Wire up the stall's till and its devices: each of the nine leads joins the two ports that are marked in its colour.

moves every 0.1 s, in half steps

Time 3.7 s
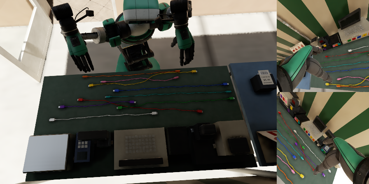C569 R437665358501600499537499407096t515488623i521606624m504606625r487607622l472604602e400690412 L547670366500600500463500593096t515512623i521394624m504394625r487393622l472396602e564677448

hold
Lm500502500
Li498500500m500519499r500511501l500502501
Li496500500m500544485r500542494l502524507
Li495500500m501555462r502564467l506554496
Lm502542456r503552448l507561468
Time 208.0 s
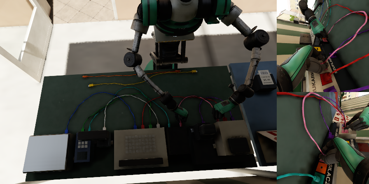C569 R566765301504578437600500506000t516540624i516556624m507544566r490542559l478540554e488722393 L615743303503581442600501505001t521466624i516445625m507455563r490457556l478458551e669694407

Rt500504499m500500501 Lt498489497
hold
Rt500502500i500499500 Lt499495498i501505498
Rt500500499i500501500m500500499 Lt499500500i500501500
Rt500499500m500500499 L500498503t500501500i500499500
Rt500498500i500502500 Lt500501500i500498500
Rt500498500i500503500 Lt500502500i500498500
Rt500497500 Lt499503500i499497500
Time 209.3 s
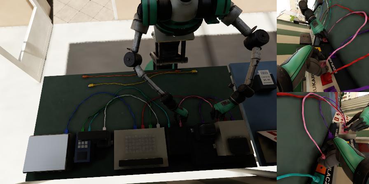C569 R566764302504578437600500506016t515525624i515569625m506542571r490542562l478540557e488722393 L615743303503581442600501505017t516476624i515430625m507457571r490459563l478460556e669694407

Rr500500502 Lm499500502r500500502l500500502
Rm500501502r500500502 Lt499500500m499500502r500500502
Rm500501501l501500501 Lm500500502l500500502
R498498501 L500496503m500500502
R499494506r500499501l501499501 L501494504r500501501
R500484516 L500484516l501500501
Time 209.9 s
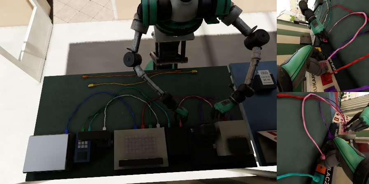C569 R566764302504578437600500506018t515524624i515570626m506543574r490542564l479540559e487722394 L615743303503581442600501505017t515476624i515430625m506457574r490459565l478460559e669693407

R499470528r500499501 L499470531e524478522
R499456547500504500500r500499501 L497460548499496498500e536468533
R499442570500510500500 L496458559499488498500
R485440578500518500500 L496466559500478500500
R460446569500528500500 L499472547500468500500
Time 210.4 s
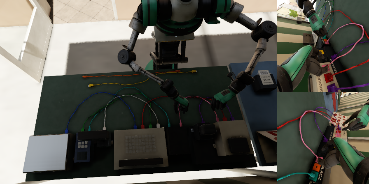C569 R563751317499577437600500497018t515524624i515570626m506543574r490540566l479539559e478723399 L615734316509581442599500516017t515476624i515430625m506457574r490460566l479460559e677687415

R431462549500534500500 L503484536499462498500
R410478525501538502500 L506492531499460498500
R398490506501538502500 L512498529499458498500
R393496500498538501500 L518502526500458500500
R393496500498538501500 L523506523499458498500
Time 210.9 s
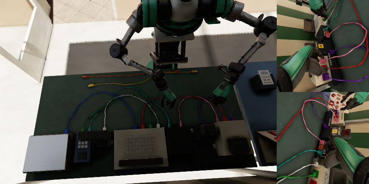C569 R542747322480577440595500469018t515524624i515570626m506543574r490540566l479539559e464722409 L618732323528580447589499546017t515476624i515430625m506457574r490460566l479460559e681684421

R395496498498538501500 L525510519499458498500
R395496498501536502500 L527512515499458498500
R395496498501536502500 L527516512499458498500
R395496498500538500500 L526516510499460498500
R395496498498538501500 L525518509499460498500
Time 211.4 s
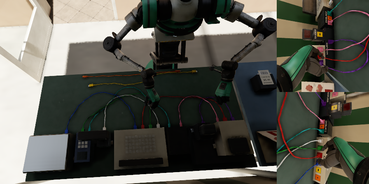C569 R514746322462577449580500440018t515524624i515570626m506543574r490540566l479539559e454718419 L625736328546579460567499575017t515476624i515430625m506457574r490460566l479460559e681687422

R395496498500538503500 L526518510499460498500e492506486
R395494498500538503500 L526518510498458497500
R395496498500538500500 L527516509498458497500
R395496498500536500500 L527518509499460498500
R395494498498536501500 L529518508499460498500
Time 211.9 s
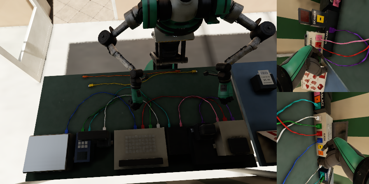C569 R484745322446577466554500416018t515524624i515570626m506543574r490540566l479539559e446712426 L633741331559578480533500594017t515476624i515430625m506457574r490460566l479460559e679690418

R395494498500538503500 L529518508499460498500
R394496497500538503500 L527518509500460497500
R394496497500536500500 L527518509499458498500
R405494498500532500500e489478506 L526516507499462498500
R423496499500528500500 L521512507499470498500
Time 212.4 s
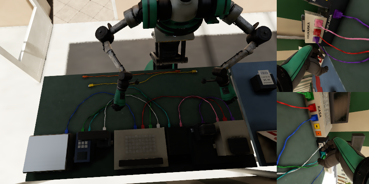C569 R460744322439577482528500404018t515524624i515570626m506543574r490540566l479539559e443707429 L640745334564577499501500600017t515476624i515430625m506457574r490460566l479460559e674694413

R449496499500518503500 L514506505500482497500
R477500500 L507504502
L503500500500498500500
R500498500500500500500
hold
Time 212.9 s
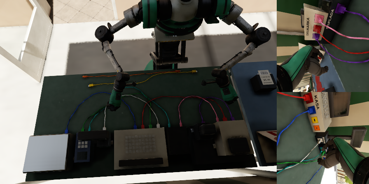C569 R453744322437577487520500402018t515524624i515570626m506543574r490540566l479539559e443706429 L642746334564577504493500600017t515476624i515430625m506457574r490460566l479460559e673695412

L500500500
B498499500
B493496500
B485492500
B476487500
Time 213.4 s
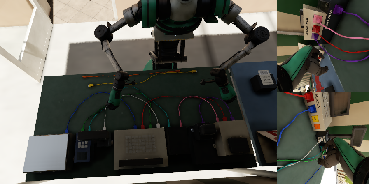C569 R451744325437577488520501402018t515524624i515570626m506543574r490540566l479539559e441706431 L640747337564577505493500600017t515476624i515430625m506457574r490460566l479460559e672695415

B468483500
B462479500
B457476500
B452474500
B449472500
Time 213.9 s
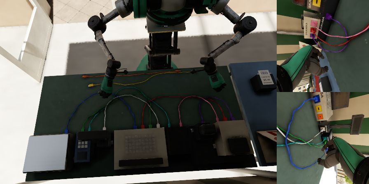C569 R439744343437577487520500402018t515524624i515570626m506543574r490540566l479539559e429706450 L628746356564577504493500600017t515476624i515430625m506457574r490460566l479460559e659695434

B447471500
R500498503 B446471500
B447472500
B449473500
B453474500
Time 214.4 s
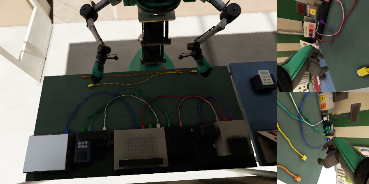C569 R421744372437577487520500402018t515524624i515570626m506543574r490540566l479539559e412706476 L610746384564577504493500600017t515476624i515430625m506457574r490460566l479460559e643695459

B458477500
B464480500
B471484500
B478488500
B486493500
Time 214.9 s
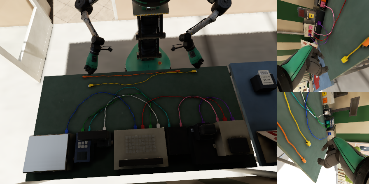C569 R411744386437577487520500402018t515524624i515570626m506543574r490540566l479539559e401706492 L600745399564577504493501600017t515476624i515430625m506457574r490460566l479460559e632695476

hold
hold
hold
hold
hold
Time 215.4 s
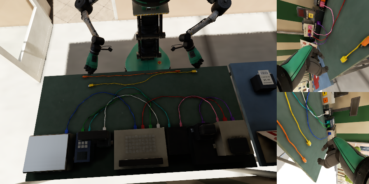C569 R411744387437577487520500402018t515524624i515570626m506543574r490540566l479539559e401706494 L600746399564577504493500600017t515476624i515430625m506457574r490460566l479460559e631695477

hold
hold
hold
R502502496t500499500i499501500 L502504499
R500516484 L500518500t500501500
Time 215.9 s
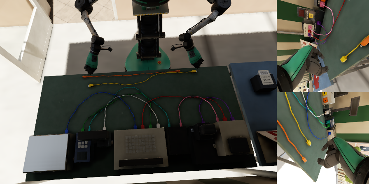C569 R411744387437577487520500402018t515524624i515570626m506543574r490540566l479539559e401706494 L600746400564577504493500600017t515476624i515430625m506457574r490460566l479460559e631695478

R502532470 L497536502
R506550449 L496560501
R509564437 L494576499500502500500
R510578439 L497584500
R509582450 L498578501500502500500
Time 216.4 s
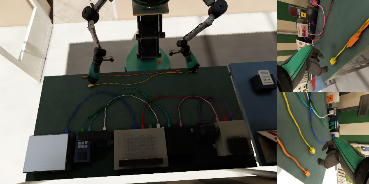C569 R412758375437577488520501402019t515523624i515571626m506543574r490540566l479539559e411717485 L599761400564577504493500600018t515477624i515430625m506457574r490460566l479460559e629701477

R504576469 L498562501e488518497
R500562487 L500546503e491512495
R499542498 L500528500
R500526503 L501518502
R500508500498502501500 L500506500
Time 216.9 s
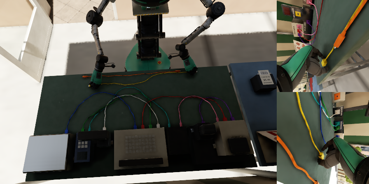C569 R413771370437577487520500402019t515523624i514571625m506543574r490540566l479539559e417722481 L599772400564577504494500600019t514477624i515430625m506457574r490460566l479460559e626704476

R500504500500502500500
Ri501499500
Lt502500500
Rt501502500i501496500 Lt501497500i500503500
R498504501t500504500i500494500 Lt501495500i500505500
R498506501t500504500 L502504499i500506500
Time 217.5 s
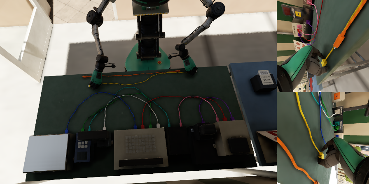C569 R413771370437577487519499402016t515525624i514569626m506543574r490540566l479539559e417723481 L599772400564577504494500600016t513475624i514431626m506457574r490460566l479460559e626704476

R497506502t500504500i500493499 L502506499t502495500i501507500
Rt500504500i501492499 Lt502495500i501507500
Lt501495500i501508499
Rt501503500 Lt501495500i501509499
Rt500503500i501493499 Lt501495500i501510499
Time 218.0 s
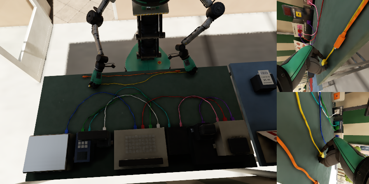C569 R413771370437576487519499402009t515530624i515565626m506543574r490540566l479539559e417723481 L599772399564577503494501600008t514469625i515435627m506457574r490460566l479460559e626705476

Rt500503500i501493500 Lt501495500
Rt500504500 Lt501495500i501511499
R497504502t500499500 L501504504t501497499i501509498
R497490502t501504499i502492498m500500499 L501488504503502500500t502492497i503514495m500500498r500499498l500500499
R498470504503496500500t501510497i502487495m500500497r500500497l500500498 L501470502503504500500t502486495i503519493m500500497r500500497l500500497
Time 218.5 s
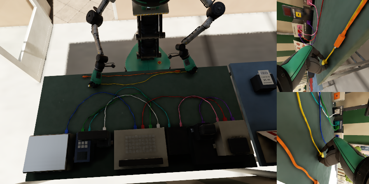C569 R413770371437577488519500402007t515530624i516561626m506544574r490540566l479539559e416722482 L599771400564577503495500600006t515469625i516440626m506457573r490460565l479460559e627704477

R499450506500484500500t502514496i502488495l501500497 L500450500500516500500i503514495m500500497
R499442511500472500500t501510498i501494498m500500497r500500497 L498444504500530500500t501489497i501508498m500500497r500500497
R501444517500466500500t501508498i501496499m500500497r500500497l501501497 L498444507500538500500t501492498i501507498m500500497r500500497l501499498
R502446522502464499500t501508498i501493498m500500497 L497446505500540500500t501491498m500500497l501499498
R503446523502462499500t501509497i501491497m500500497r500500497l500500498 L495448504500540500500m500500497r500500497l500500498
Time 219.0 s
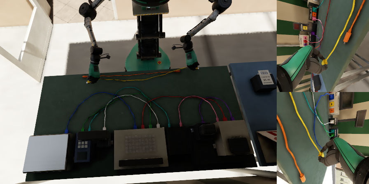C569 R413756374442576472544500410006t515532624i516561626m506544569r490540561l479540555e406713488 L598757400563577485523500597006t515468625i515439626m506456568r490460561l479460555e635697484

R503448523502462499500t501510497i501489497m500500497r500500497l500500498 L497448502502538499500m500500497r500499498l500500498
R504448525502464499500t501512496i501488496m500500497l500500498 L495448504502538499500t501490497i501510497m500500497r500499498l500500498e531460539
R501446524500464497500t501514496i502487496m500500497r500501498l500501498 L497448505501538502500t501491498i501509498m500499498l500499498
R501446524500464497500i502486495m500500497r500501498l500501498 L497448505501540502500r499499499
R501448524500464500500m500500497 L498450504500538500500t501490497i502510497r499499499
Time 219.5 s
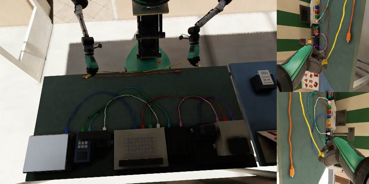C569 R414743379454577455570500429005t515532624i515561626m506544565r490541557l478541552e396694496 L596744400554577465555500584006t515468625i515438627m506455565r490459558l478459552e642688494

R502456519500470500500m500501498r500501499l500501499 L498456501500532500500t501491497
R500466513500478500500 L498468501498524501500i502509497r500499499
R501482507502488499500t502512496i502489496r499501499 L497482500
Rt501508498i501493498r499501499 L500494500500504500500i501508498
Rt501506498i501494498r499501500 Lt501492498
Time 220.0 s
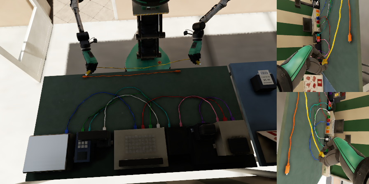C569 R415737382460576449579500439006t515532624i515561625m507545563r490542556l478542551e394684499 L596738400548576457566500575006t515468624i516438626m506455565r490458557l478459552e645685500

Rm500500501l500500501
Rm500500502r500500501 L500500500
Rr500500501l501499501
R498500501
R497502500
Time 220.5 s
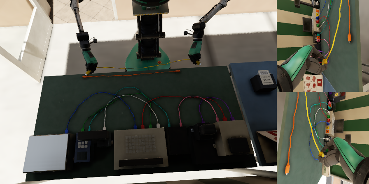C569 R415737381460577449579500439006t516532624i515561625m507545565r490542557l478541552e394684499 L596739400548576458566500575006t515468624i516438627m506455565r490458557l478459552e645685500

hold
hold
hold
hold
hold
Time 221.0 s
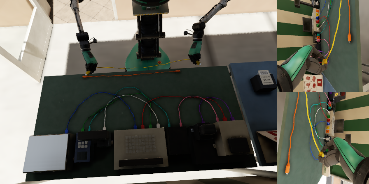C569 R415738381460577449579500439006t516532624i515561625m507545565r490542557l479541552e394684499 L596739400548576458566500575006t515468624i516438627m506455565r490458557l478459552e645685500

hold
hold
hold
B501500500
B506499500
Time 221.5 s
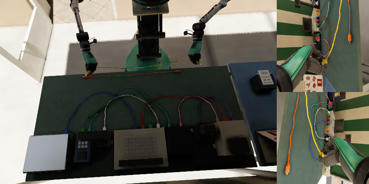C569 R415738381460577449579500439006t516532624i515561625m507545565r490542557l479541552e394684499 L596738400548576458566500575006t515468624i516438627m506455565r490458557l478459552e645685499

B512498500
R500502497 B518498500
B523497500
B529497500
B533496500
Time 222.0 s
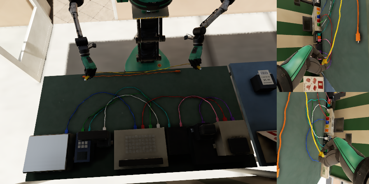C569 R414738370460577449579500439006t516532624i515561625m507545565r490542557l479541552e393684489 L595738388549576457566500575006t515468624i516438627m506455565r490458557l478459552e644685490

B537496500
B540495500
B542494500
B544494499
B545494499
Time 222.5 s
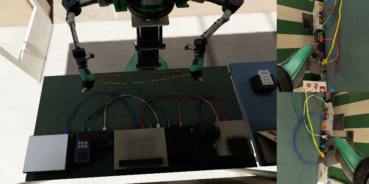C569 R413738349460577449579500439006t516532624i515561625m507545565r490542557l479541552e392684469 L594739367548576457566500575006t515468624i516438627m506455565r490458557l478459552e643685469

B545495500
B543495500
B542495500
B539495500
B536495500
